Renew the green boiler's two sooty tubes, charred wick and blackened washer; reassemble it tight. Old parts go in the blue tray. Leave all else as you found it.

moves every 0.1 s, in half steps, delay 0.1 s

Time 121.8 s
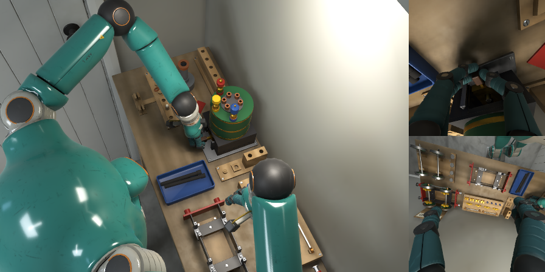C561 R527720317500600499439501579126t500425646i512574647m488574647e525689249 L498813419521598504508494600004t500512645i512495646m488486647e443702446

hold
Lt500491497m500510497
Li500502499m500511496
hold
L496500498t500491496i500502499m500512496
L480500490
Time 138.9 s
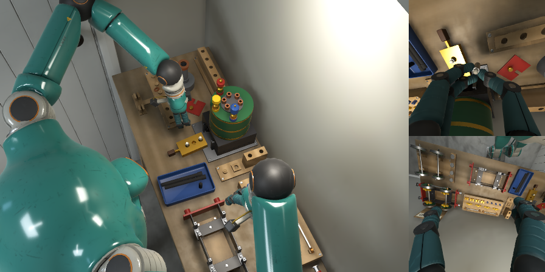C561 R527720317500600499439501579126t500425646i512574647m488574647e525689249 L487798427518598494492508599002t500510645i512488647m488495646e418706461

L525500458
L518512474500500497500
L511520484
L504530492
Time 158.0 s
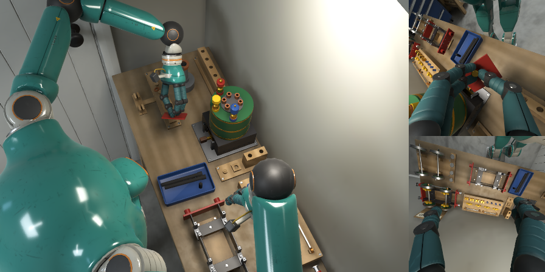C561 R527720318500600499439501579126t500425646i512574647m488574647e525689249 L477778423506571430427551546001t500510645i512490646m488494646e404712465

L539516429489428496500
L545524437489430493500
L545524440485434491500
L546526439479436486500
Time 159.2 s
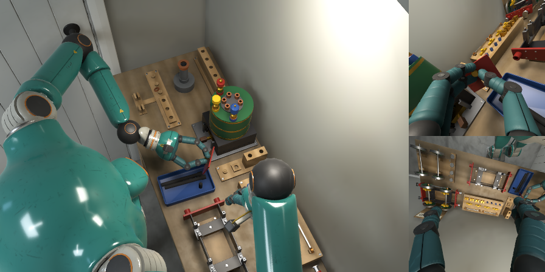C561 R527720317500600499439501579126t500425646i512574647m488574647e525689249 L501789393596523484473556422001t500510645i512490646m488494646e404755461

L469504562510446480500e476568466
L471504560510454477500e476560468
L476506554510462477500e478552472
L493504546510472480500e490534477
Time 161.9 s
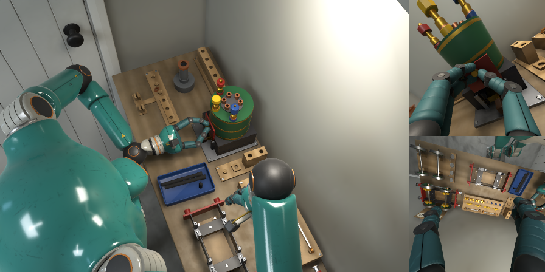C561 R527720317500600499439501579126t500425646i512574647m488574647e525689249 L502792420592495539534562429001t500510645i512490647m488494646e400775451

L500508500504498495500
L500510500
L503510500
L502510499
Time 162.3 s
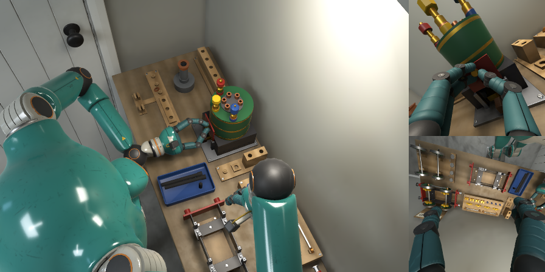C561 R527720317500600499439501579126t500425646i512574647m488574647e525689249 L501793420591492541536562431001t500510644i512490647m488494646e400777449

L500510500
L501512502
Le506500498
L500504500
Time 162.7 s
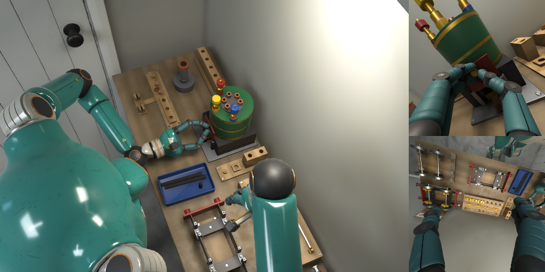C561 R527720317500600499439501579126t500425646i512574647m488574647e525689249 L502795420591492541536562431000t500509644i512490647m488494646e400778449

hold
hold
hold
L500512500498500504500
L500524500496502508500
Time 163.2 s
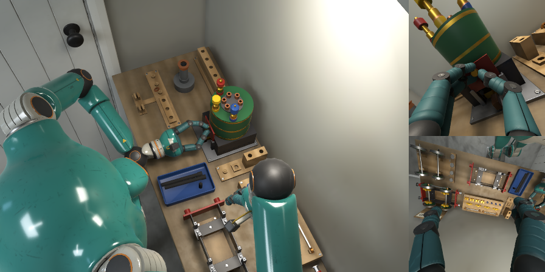C561 R527720317500600499439501579126t500425646i512574647m488574647e525689249 L502796420591492541536562431000t500509644i512490647m488494646e401778449

L500530500496502508500
L498532501496502508500
L500530500495502509500e501498502
L500526500495502509500e502496503
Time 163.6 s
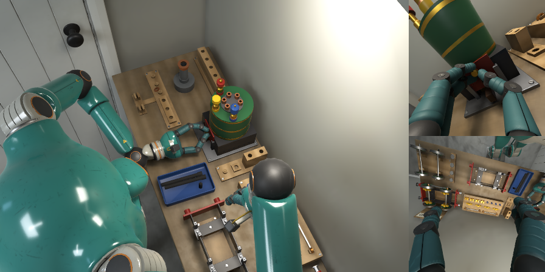C561 R527720317500600499439501579126t500425646i512574647m488574647e525689249 L502803420592499540532562428001t500510644i512490647m488494646e400778448

L500516500e501498502
Lt500489495
Lt500494497i500505498m500503498
Lt500503500i500497500m500495500
Lt500509501i500493501m500489501
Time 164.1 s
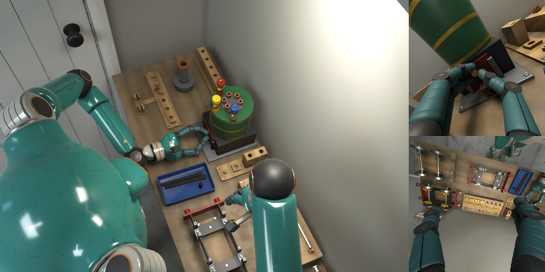C561 R526720317500600499439501579126t500425646i512574647m488574647e525689249 L502806420592503539529562427001t500510645i512490646m488494646e400778448

Lt500509501i500492501m500489501
Li500493501m500490501
Li500494500m500495500
Li500495500m500499500
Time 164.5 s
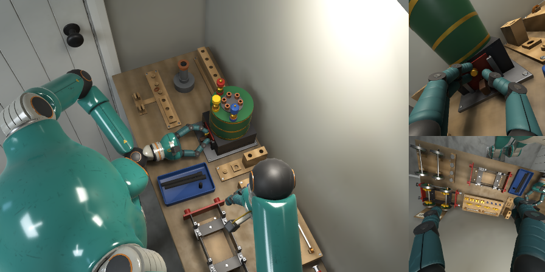C561 R527720317500600499439501579126t500425646i512574647m488574647e525689249 L502806420592504539528562427018t500519646i512484647m488483647e400778448

hold
hold
L479488486
L458478469498502501500
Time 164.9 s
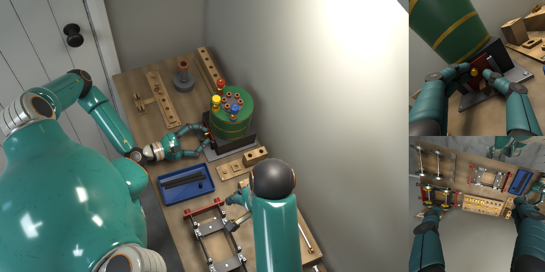C561 R527720317500600499439501579126t500425646i512574647m488574647e525689249 L502806420592504539528562427022t500519646i512480646m488481647e400778448

L459468451496512508500i500502500e481488512
L475462438494524515500e497470522
L504462434491538517500e514450535
L527464434489550519500e529430541
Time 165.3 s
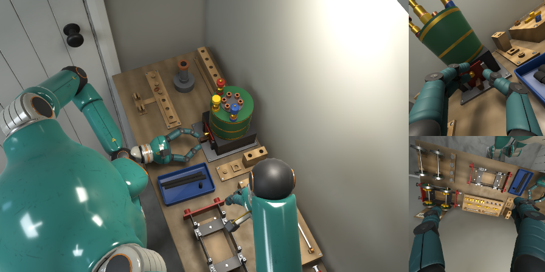C561 R526720317500600499439501579126t500425646i512574647m488574647e525689249 L494800410595510530518561423021t500519646i512480646m488482647e397775451

L534466436489556516500i500501500e530420542
L532466443491558515500e527414538
L521468461499556516500e519400538
L507466482509556515500e511382537
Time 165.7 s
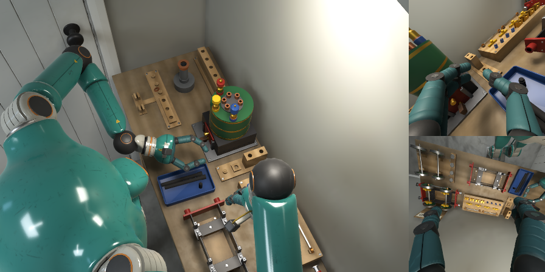C561 R527720317500600499439501579126t500425646i512574647m488574647e525689249 L500793395597523490478555420021t500520646i512482646m488482647e403759460

L488468507519558518500e496362534
L475468530529558521500
L462468549532558521500
L455468560532560521500
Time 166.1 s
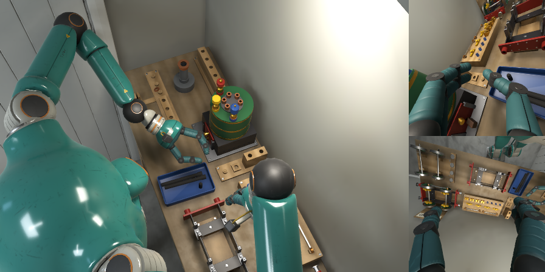C561 R527720318500600499439501579126t500425646i512574647m488574647e525689249 L498786394581539456441559445021t500520646i512482646m488482647e403730466

L452470565529564518500
L452472565525566516500
L453476567518568514500
L455474565512572509500
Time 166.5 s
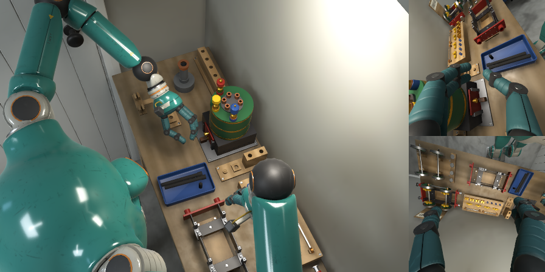C561 R527720317500600499439501579126t500425646i512574647m488574647e525689249 L488780404553557438420558485021t500520646i512482646m488482647e399707465

L459468562514574499500
L470460556521574491500
L484452548534572482500
L497448538543570474500
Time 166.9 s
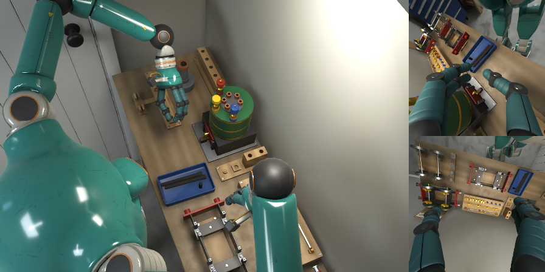C561 R527720318500600499439501579126t500425646i512574647m488574647e525689249 L477772419511568428428555542021t500520646i512482646m488482647e402704464

L511444527552568470500
L519446518558566468500
L524450512556570467500
L526458510546578472500
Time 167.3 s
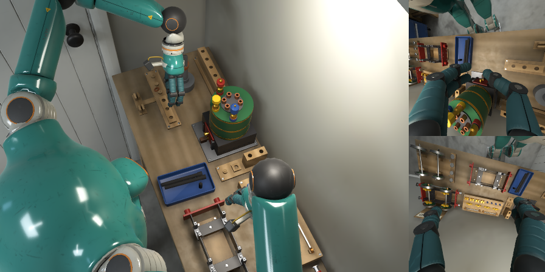C561 R527720318500600499439501579126t500425646i512574647m488574647e525689249 L478761426498590457473541587021t500520646i512482646m488482647e407693460

L526466510536584477500
L526472510527588482500t500504500i500496500m500496500
L526480510520590487500i500495500m500495500
L525486509515586491500t500504500m500496500e525496490
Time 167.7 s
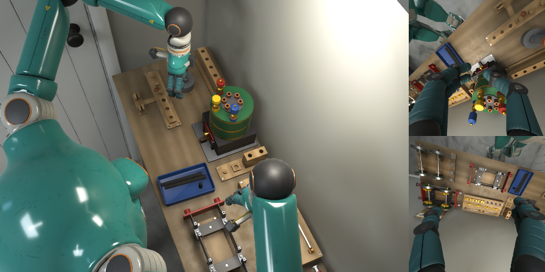C561 R527720317500600499439501579126t500425646i512574647m488574647e525689249 L483753429500599486537513592022t500520646i512481646m488481647e412688456

L514492505509554495500
L506496501
L500502500500502500500
hold
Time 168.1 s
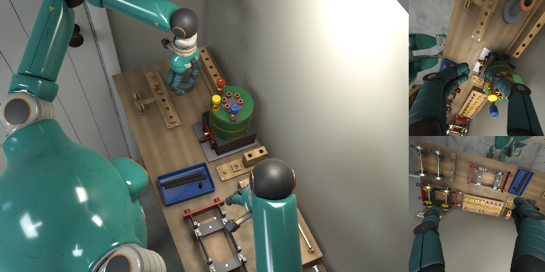C561 R527720317500600499439501579126t500425646i512574647m488574647e525689249 L486751430500600495572504570030t500524646i512477646m488477647e416687455

L501498502500506500500
L510494503503540498500
L519492505506576498500
L525492509506592498500
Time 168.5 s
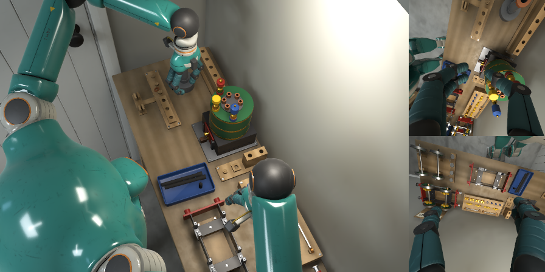C561 R526720317500600499439501579126t500425646i512574647m488574647e525689249 L487751430500600496580502560030t500524646i512477646m488477647e416688455

L525494509504596499500
L523494507502598499500e520510497
L523496507500598500500e520510497
L523496507500596500500e522514498
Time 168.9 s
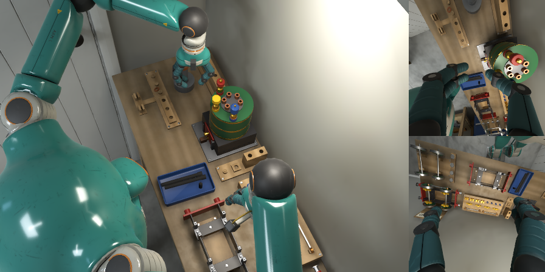C561 R527720318500600499439501579126t500425646i512574647m488574647e525689249 L492749432500600500600500493030t500524646i512477646m488477647e422691455

L523498507500596500500e522516498
L525496509500596500500e520514497
L523494507498596501500e521514494
L523498507498596501500e521512494
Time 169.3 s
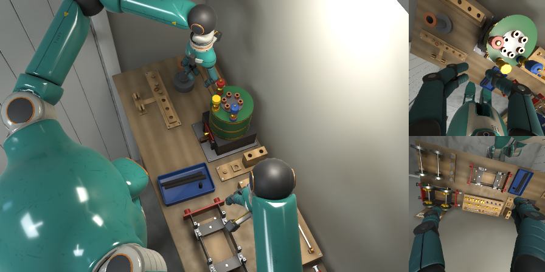C561 R527720318500600499439501579126t500425646i512574647m488574647e525689249 L498748434500600500570500428030t500524646i512477646m488477647e426694454

L523496507499596498500
L523500510498596501500
L525494509500596500500
L523496507499598498500
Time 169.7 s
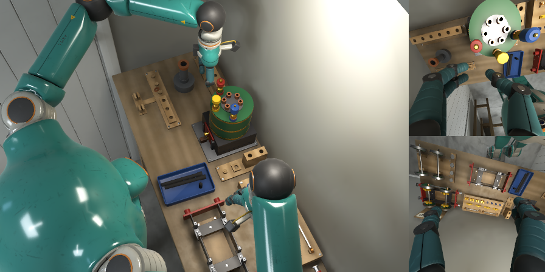C561 R527720318500600499439501579126t500425646i512574647m488574647e525689249 L503747436499600500505500400030t500524646i512477646m488477647e431697453

L522496506497598500500
L522496508498596501500
L523498507500592500500
L521498507500584500500
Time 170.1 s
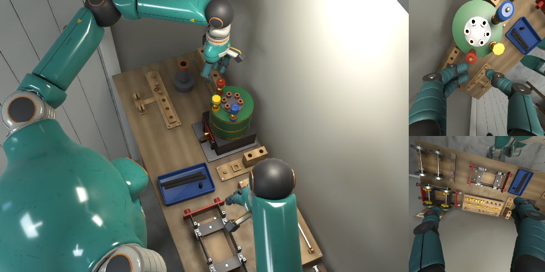C561 R526720317500600499439501579126t500425646i512574647m488574647e525689249 L508746438500600500437499422030t500524646i512477646m488477647e436700451

L516498505500572500500
L514498505500556500500
L508498504500538500500
L504498502500520500500
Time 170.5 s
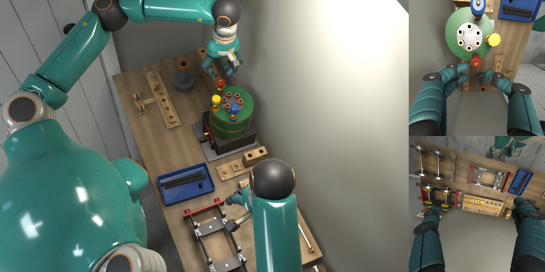C561 R527720317500600499439501579126t500425646i512574647m488574647e525689249 L512746439500600500406500466030t500524646i512477646m488477647e440702449

hold
hold
hold
hold
hold
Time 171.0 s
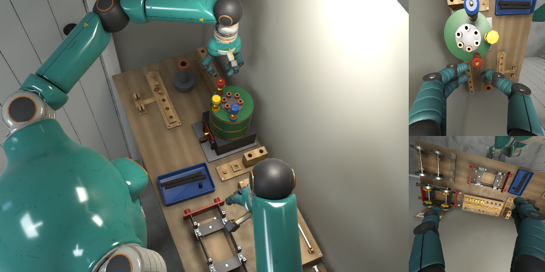C561 R527720317500600499439501579126t500425646i512574647m488574647e525689249 L512745439500600500403500475030t500524646i512477646m488477647e440702449

hold
L500516497
L499530496
L499538496e496512505
L500538497e496510505
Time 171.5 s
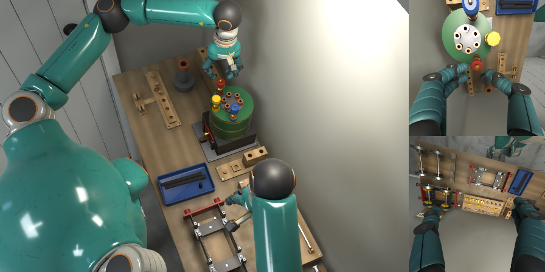C561 R527720317500600499439501579126t500425646i512574647m488574647e525689249 L512750439500600500403500475030t500524646i512477646m488477647e440703449

L499534496
L499528496
L500512497
hold
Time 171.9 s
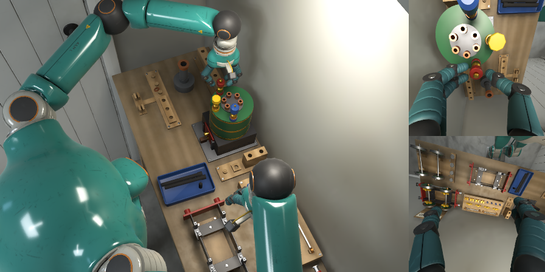C561 R527720318500600499439501579126t500425646i512574647m488574647e525689249 L512756438500600500403500475030t500524646i512477646m488477647e440706450

hold
Lt500495500i500504500m500504500
Lt500494500m500505500
Lt500494500i500505500m500505500
Lt500494500i500505500m500505500
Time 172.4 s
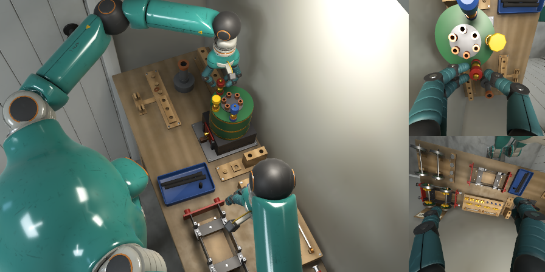C561 R527720317500600499439501579126t500425646i512574647m488574647e525689249 L512756438500600500403500475024t500521646i512480646m488480647e440706451

Lt500499500i500505500m500505500
Li500505500m500501499
Lt500497499i500501500m500502499
Lt500488496i500505498m500508498
Lt500480491i500511495m500514495
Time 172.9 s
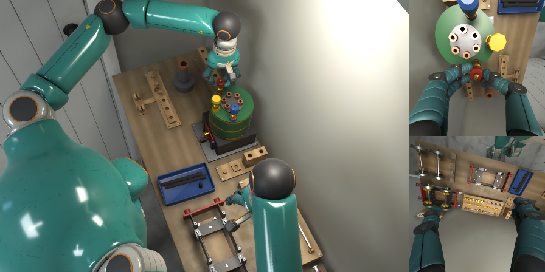C561 R527720317500600499439501579126t500425646i512574647m488574647e525689249 L512756438500600500403500475017t500518646i512484647m488483647e440706451

Lt500481492i500512495
hold
Lm500514494
Lt500481492i500512495
Lm500515495
Li500513495
L501498502500492500500t500480491m500515494
L502498499500450500500m500516494
L502498499502406499500t500478490i500515494m500517493
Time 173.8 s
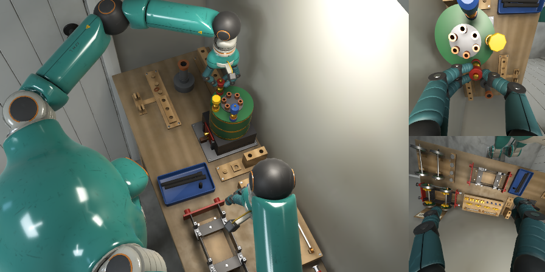C561 R526720317500600499439501579126t500425646i512574647m488574647e525689249 L512757438500600500404500473015t500516645i512485646m488484647e440706451

L502498499502386499500t500477489m500518493
L503498500502380499500i500516494
L503498500502380499500t500476488i500516493
L503498500502382499500m500518492e501484494
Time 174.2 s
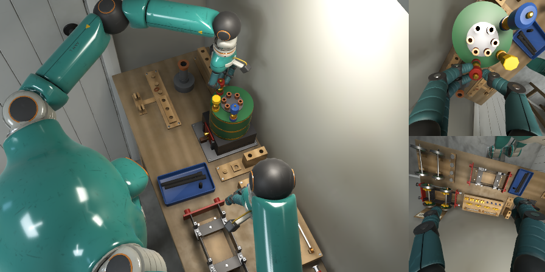C561 R527720318500600499439501579126t500425646i512574647m488574647e525689249 L513757437500600500442500418014t500516645i512485646m488484647e440705450

L503498500500382500500
L501498502502382499500
L501498502503382500500
L501498502502380499500
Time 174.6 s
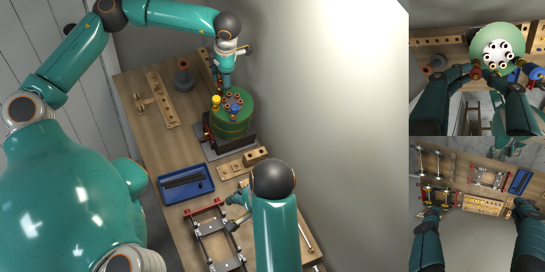C561 R527720317500600499439501579126t500425646i512574647m488574647e525689249 L513756437500600500538500407014t500516645i512485646m488484647e440702449

L501498502502380499500
L501498502502380499500e501482494
L501498502500382500500
L501498502502382499500
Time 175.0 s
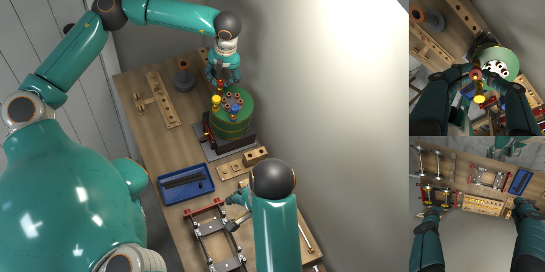C561 R527720318500600499439501579126t500425646i512574647m488574647e525689249 L513756438500600500596500472014t500516645i512485646m488484647e440700449

L498498501503380500500
L498498501502380499500
L500498500502382499500e499480493
L500498500502382499500t500478489i500517492m500519492
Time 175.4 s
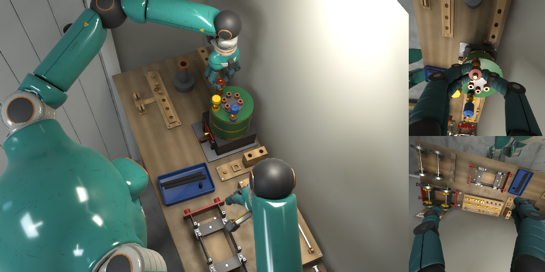C561 R527720318500600499439501579126t500425646i512574647m488574647e525689249 L513756438500600500582500558014t500515645i512485646m488484646e439697448

L500498500500380500500
L500496500500380500500
L500496500502382499500
L500496500502382499500
